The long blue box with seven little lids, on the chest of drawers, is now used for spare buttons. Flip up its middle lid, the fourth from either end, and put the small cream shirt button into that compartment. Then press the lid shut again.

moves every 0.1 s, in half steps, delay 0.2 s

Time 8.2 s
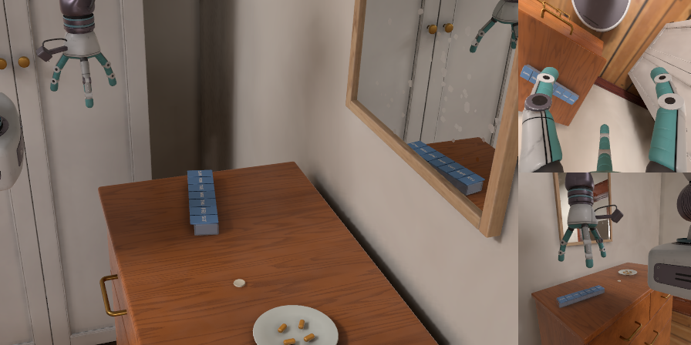C528 R415642598500600501469500595119t500431623i559534623m441534623e394544562

R500500498
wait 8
R504502496502504500500t500501500i499500500m501500500
R525514489506520496500t500512500i490494500m510494500
R547530480512540493500
R563540477518552491500t500511499i491495499m509495499
R565544475521556489500t500507499i491495499m509495499
R567544475521556489500t500506500i490494500m510494500
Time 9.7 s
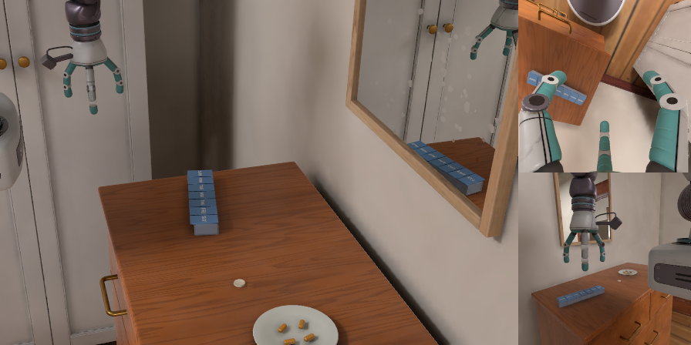C528 R420646596504600506486495599102t500442624i550529624m450529624e397545562

R567544473521556489500t500505500i489494499m511494499
R567542473520556491500t500505500i489494496m511494496
R567542473522556491500t500506500i490494493m510494493
R569544473523556489500t500508499i495497495m505497495
R569544471525556489500t500509497i497498496m503498496
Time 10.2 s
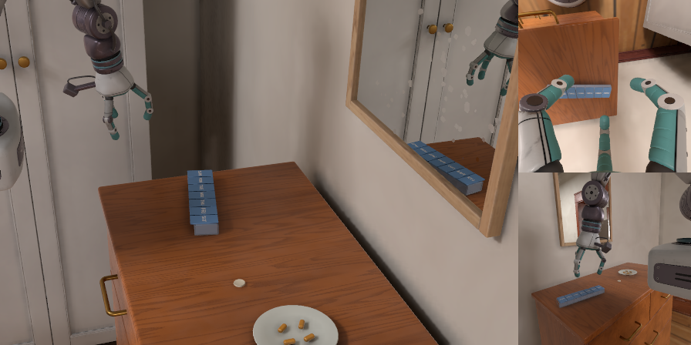C528 R437657591518597518533477592073t500451623i535520621m465520621e407550563

R567544471524554491500t500509494
R565544473524552491500t500507497i496498498m504498498
R563544475524548491500t500507501i489494496m511494496
R559546477522544493500t500501499i501500500m499500500
R551548482518534495500t500502498i499499500m501499500
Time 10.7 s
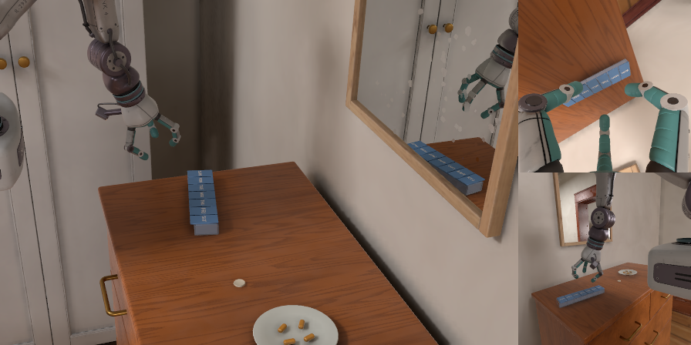C528 R454668586536590524567457561056t500464619i529517615m471517615e421560564

R541548486512522495500t500499496i506503502m494503502
R528548491506512496500
R520544495
R510528496
R504510496
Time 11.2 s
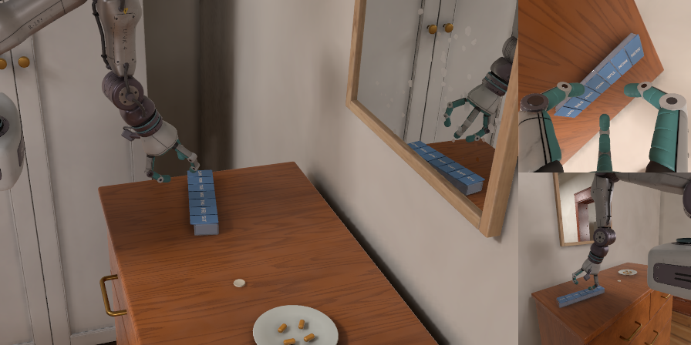C528 R465681583544586526577449539055t500465616i529517616m471517616e433574565

hold
hold
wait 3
R498498494
hold
hold
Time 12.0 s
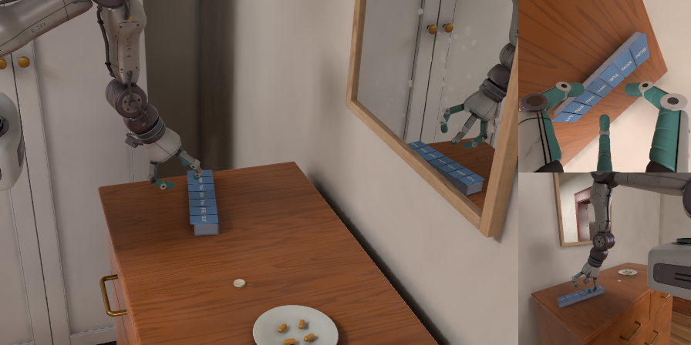C528 R466683583545586525576449539056t500465616i530517616m470517616e435577565

hold
R518538505
R535572512
R544568510498500498500
R538534504
R524508499
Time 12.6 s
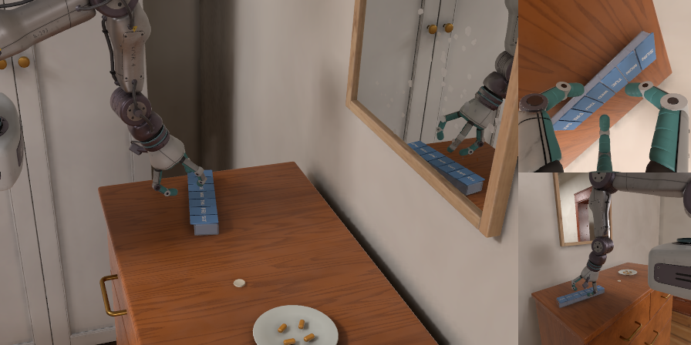C528 R468688584545586525576449539057t500465616i530517616m470517616e437584566

R512496499
R504488498
R502482498
R502474496
R504464496
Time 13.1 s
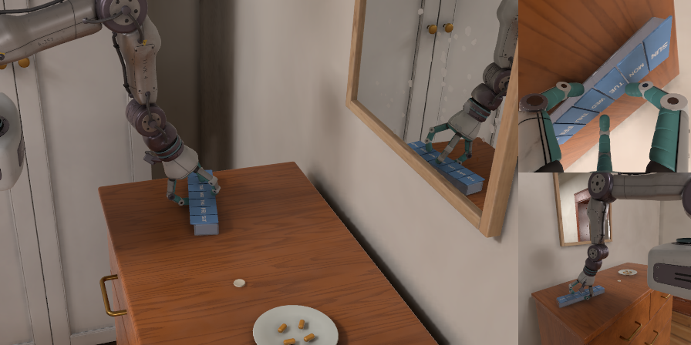C528 R475694585545586524576448539057t500465616i530517616m470517616e439588566

R512454499
R522446499498500500500
R540450502
R554458503
R556468503498500498500
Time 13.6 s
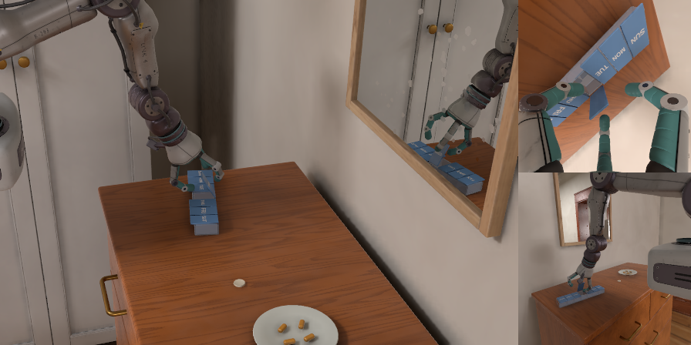C528 R477686586546586524576448540057t500465616i530517616m470517616e437580564

R544476502
R526486499
hold
R502498496
hold
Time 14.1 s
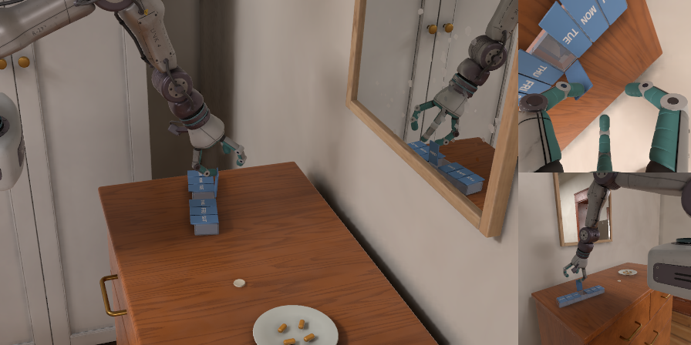C528 R488677587546586523576449541057t500465616i530517616m470517616e437578562

hold
hold
R509486484508518504500t500505496i496498495m504498495
R520474467516536509500t500506495
R521482439519550511500i496498496m504498496
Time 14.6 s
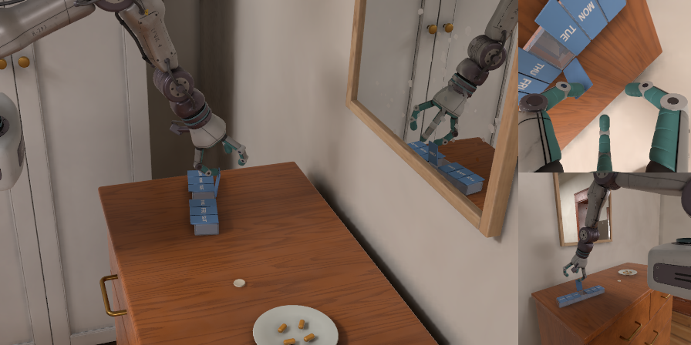C528 R489677587546586522576448540056t500465616i530517616m470517616e437578561

R516502413517556511500i496498499m504498499
R513516397518558509500i496498500m504498500
R511518392518558509500
R511516392518558509500t500501500
R511516392518560507500t500502501
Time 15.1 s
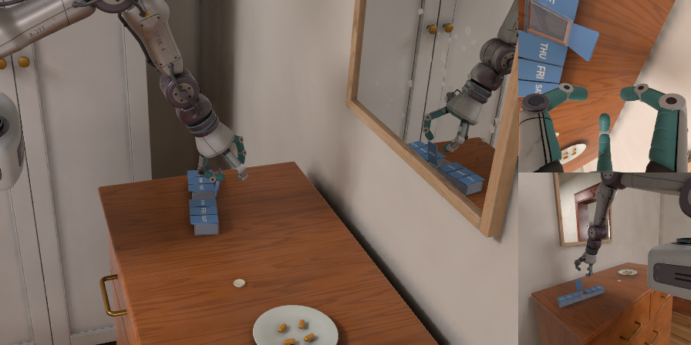C528 R493675572547587516588452499044t500471611i524514611m476514611e439576553

R511516392518560507500t500503500
R511516392518560505500
R511516392518558505500
R511518392518558505500
R511516390518558503500
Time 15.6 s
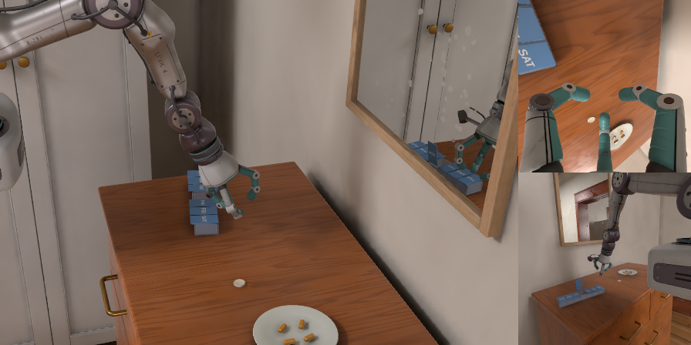C528 R497680544547588504574463444039t500474611i523513611m477513611e443579540

R511520394516558503500
R509532404516552503500
R506548418512544501500
R503556448508528500500
R499556478
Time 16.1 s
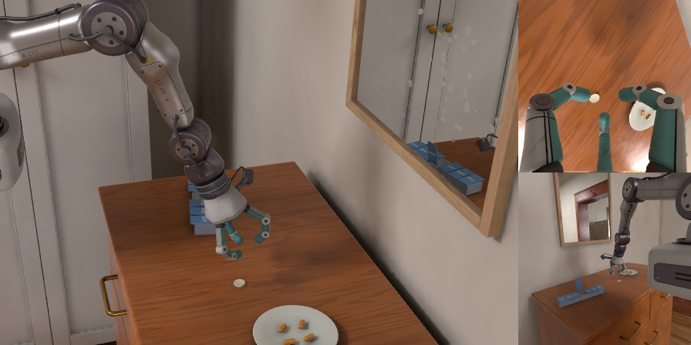C528 R500687519543590495540476411039t500474611i523513611m477513611e446585526

R498536494
R498516498
hold
hold
hold
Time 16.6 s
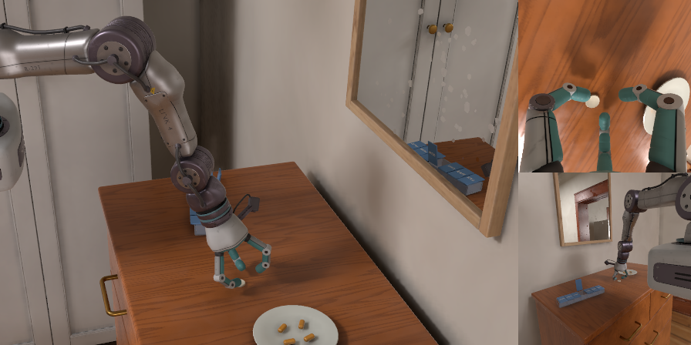C528 R500696515543590494532478408039t500474611i523513611m477513611e448595522

hold
hold
R498498502
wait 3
R496506496
R494512494
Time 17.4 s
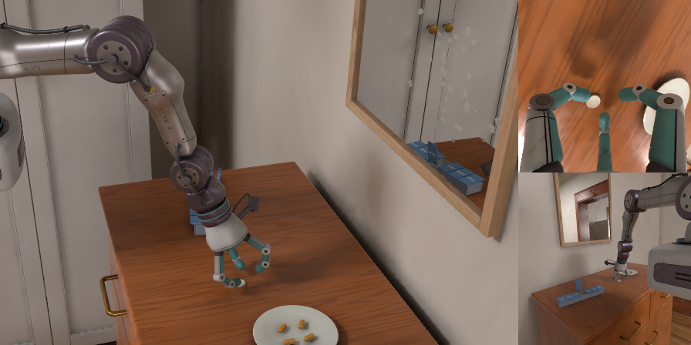C528 R500696515543590494532478408039t500474611i523513611m477513611e448594522

R494516496
R498518498
R498518500
R500514498
R498510500
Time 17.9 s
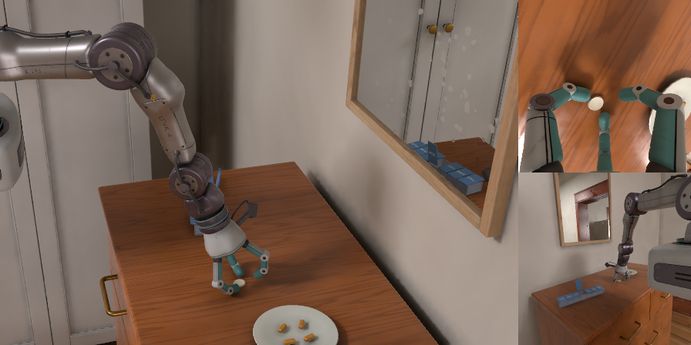C528 R500700514543590494532478408039t500474611i523513611m477513611e449597522

Rt500500501
hold
Rt500499502
R498510498
Rm499501502
hold
Rt500510501i490494500m509495501
Rt500501501i497498499m502499500
Rt500501500i496498498m503498499
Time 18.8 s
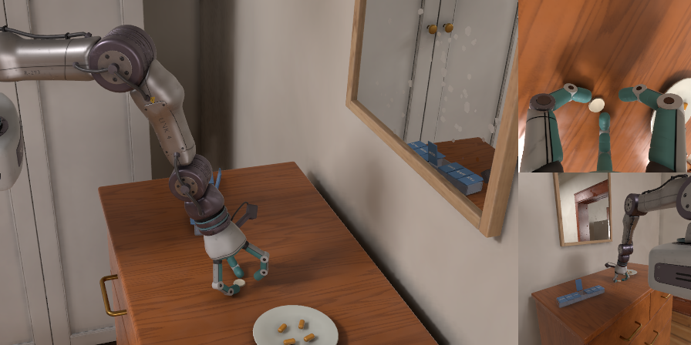C528 R500700515543590494532478408037t500475610i522513611m478513610e449598522

Rt500501499i497498497m503499498
hold
Rm502499500
Rt500501501i498499500m502499500
hold
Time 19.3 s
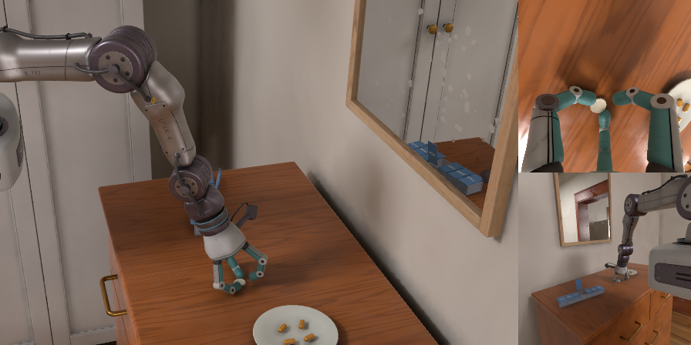C528 R499701515543590494532478408023t500481609i515509609m484509609e449599522

hold
Rt500501501i499499500m502499500
Rt500501501m502499500
Rt500502501i499499500
hold
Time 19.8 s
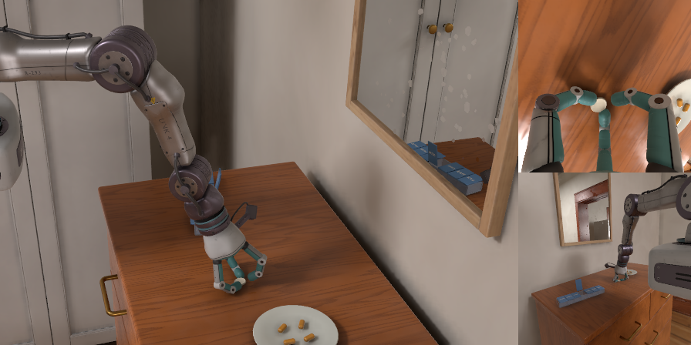C528 R499701515543590494532478408021t500482609i514508609m485509609e449599522

Ri499499500m503499499
hold
hold
R500500494
R500488494
R500460496
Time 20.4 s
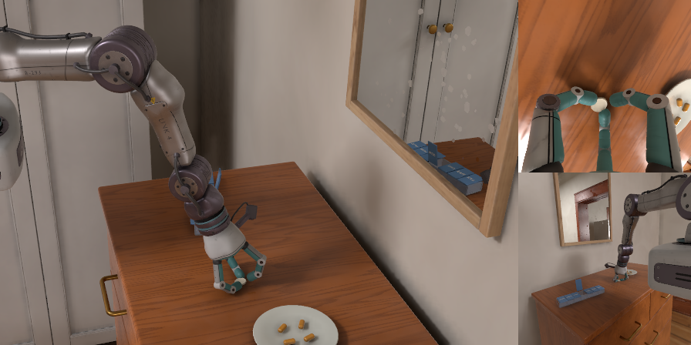C528 R499701515543590494532478408019t500482610i512507609m485509610e449599522

R496432504500498498500i501500501m501499500
R480428537498488496500
R464442576498478496500
R451468610498472494500t500503499i499500500m503498499
R446488623498468494500
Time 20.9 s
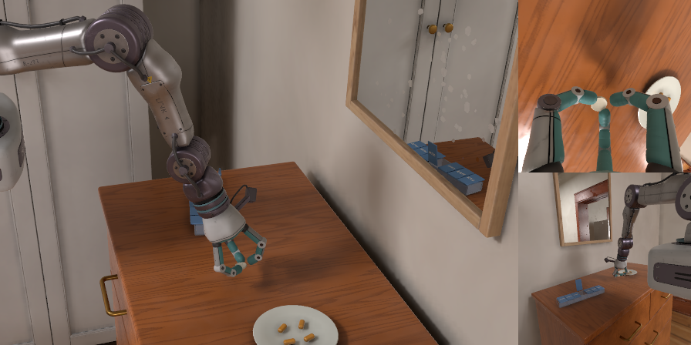C528 R498690517544590494534477409020t500482611i513507610m485509610e447588523

R443500631500466492500
R443500633500464492500t500503498
R441500633502464492500i499499499m504498498
R441500633504464494500
R441500635504464494500
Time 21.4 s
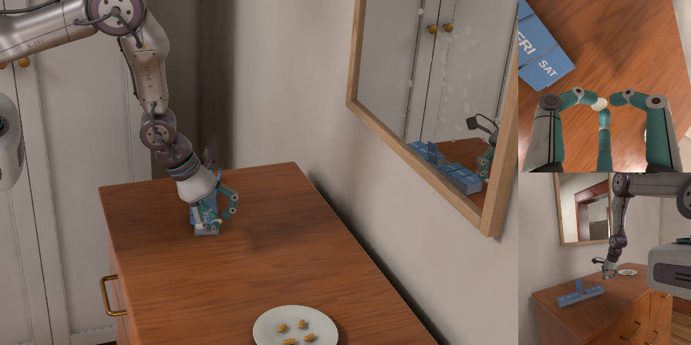C528 R487686543549587505554474420019t500483611i512507610m485509611e444581541

R447504632504464494500
R469514609504472494500
R494526580504482496500
R512532545
R519532519502500500500i500500501
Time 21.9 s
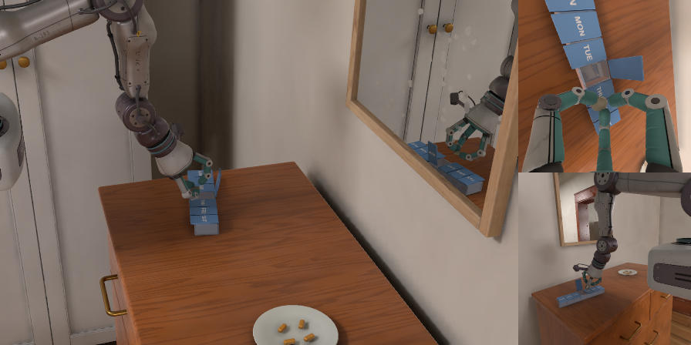C528 R474687578550584523575471441018t500483611i511506609m485509611e439582561

R514520505t500502499m503498499
hold
R498500498
hold
hold
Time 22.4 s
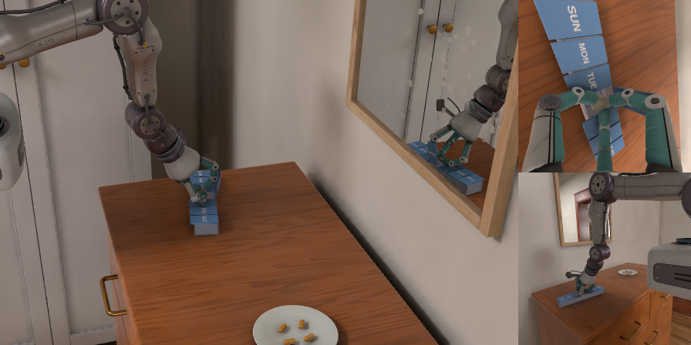C528 R477693584550583525577472442018t500483611i511507610m485509611e440589565

hold
hold
R500500496
hold
hold
R500500496
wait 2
Rt500501499m502499499
R500498496t500501500m501500500
Rt500498500i502501500m498501500
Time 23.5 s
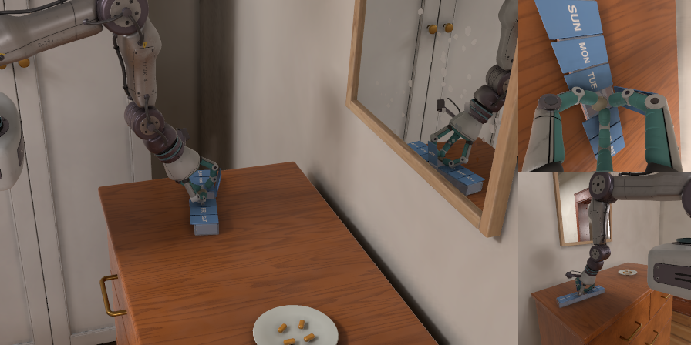C528 R477693584550583525576472442018t500483611i511507610m485508611e440589565

Rt500495500i504502500m496502500
Rt500489500i511506501m490506500
Rt500484501i513507501m489506500
Rt500485501i511506501m490506500
Rt500487502m492505500
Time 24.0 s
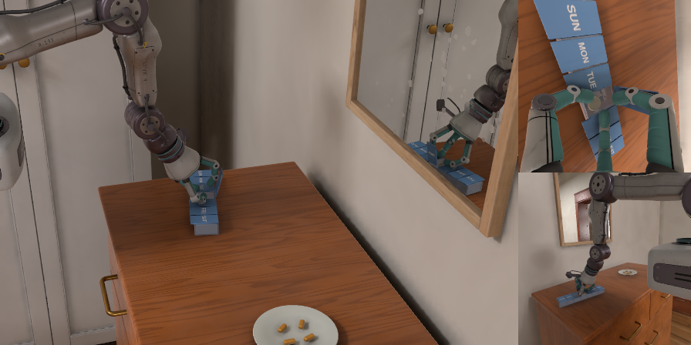C528 R477693584550583525576472442026t500478611i515509610m482510611e440589565

Rt500490502m494504500
hold
R498502496t500494502
hold
R500488496t500497502m498501501
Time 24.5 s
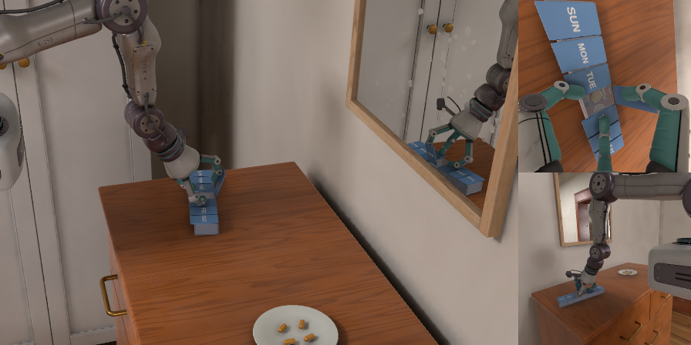C528 R477692584550583526576472442051t500466610i526515611m472516610e440589565

R502464494t500498502m499501501
R506446490500506504500t500502501m501499501
R509442482501514512500t500506499m503498500
R509456482501514514500
R505478488500508508500t500504499
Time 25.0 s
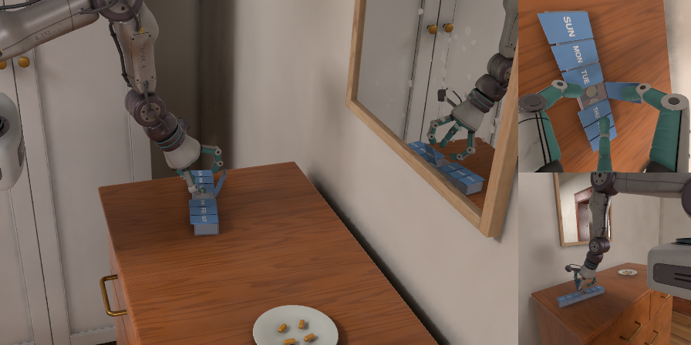C528 R477685583548584524576474440053t500465612i526515611m471517611e438583564

hold
hold
R526506499498502504500
R546514502496502506500
R540526502496502508500
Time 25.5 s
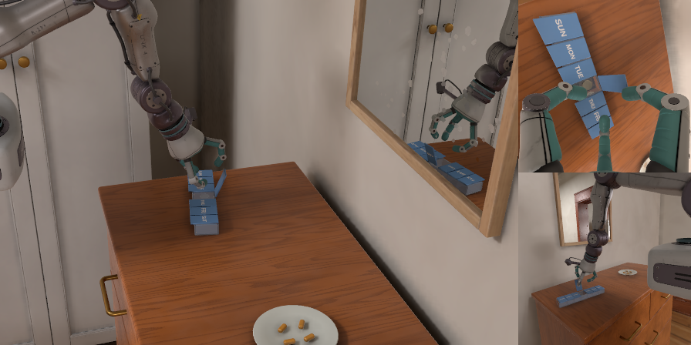C528 R478681582545587522574478436047t500470611i526515611m473515611e437577561

R508532498496502510500
R462526492497500512500
R426516488497500512500
R415518486497500514500
R422526488495500514500
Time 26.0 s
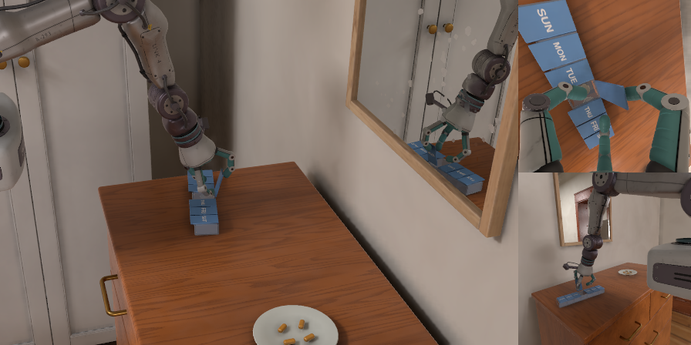C528 R482687582538591518574481436047t500470611i526515611m473515611e439583562

R444532491495498514500
R464534494496500510500
R484534495498500506500
R494530498
R498526498
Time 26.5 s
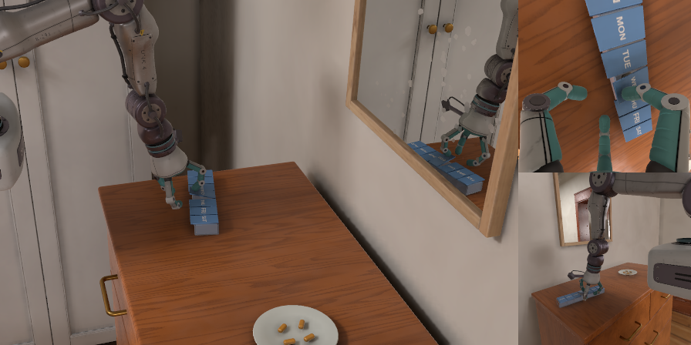C528 R465694580528595515576487437047t500470611i526515611m473515611e438584565

R498526498i500500502
R498524498i499500504
hold
Ri498499507
Ri497499508
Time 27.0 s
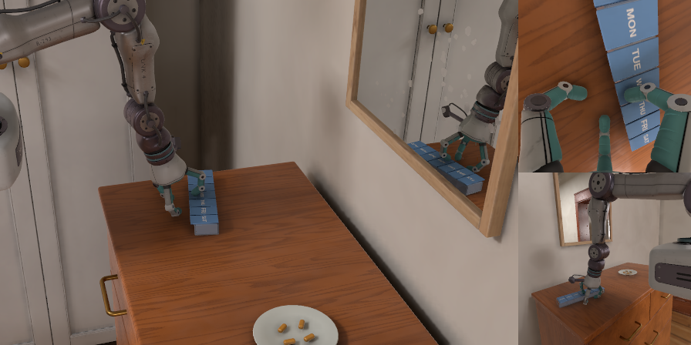C528 R465698580529594516576487437049t500470611i528516606m473515611e439589566

hold
R498502498t500497505i510506520m490506512
R494476498t500490511i512507521m489506512
R482456497t500489511i510506518
R468446498500500506500
R446436495t500496502i499500498
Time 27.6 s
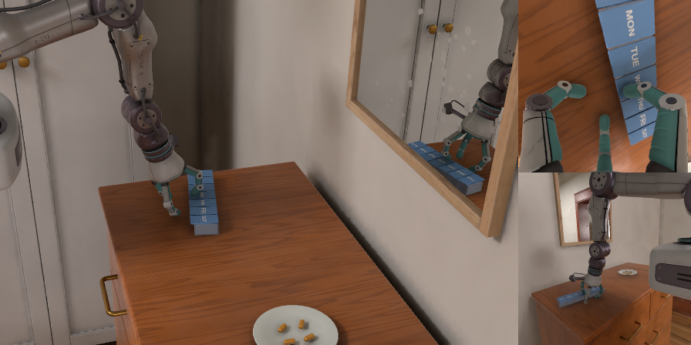C528 R463695579530594515577486437061t500466616i532518621m466520620e438586565

R426438492502500504500i499499496
R424448490t500498500
R434460491502500502500
R456474492502500502500t500499500
R478488495
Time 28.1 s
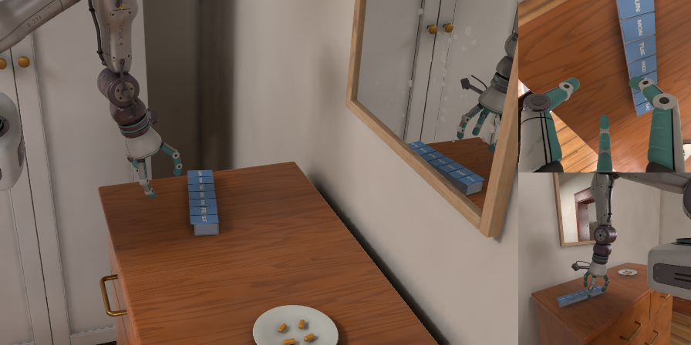C528 R450682578527595516577489437073t500457623i537521624m462522623e430571565

hold
hold
hold
hold
hold
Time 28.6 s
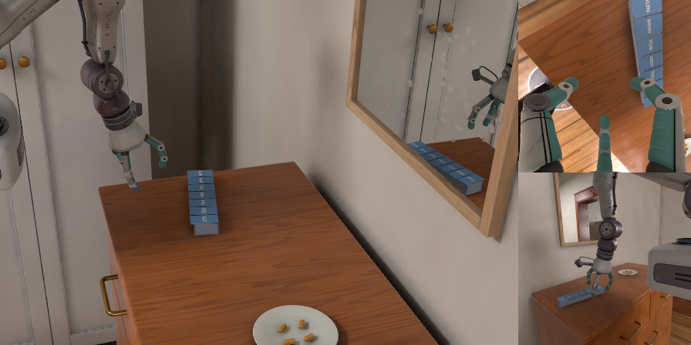C528 R445679577526595517577490437074t500456623i538522624m462522623e427567566

hold
hold
hold
hold
hold
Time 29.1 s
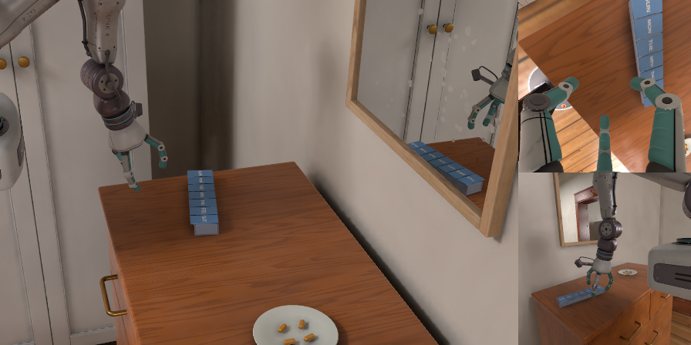C528 R445679578526595517577490437074t500456623i538522624m462522623e427567566

hold
hold
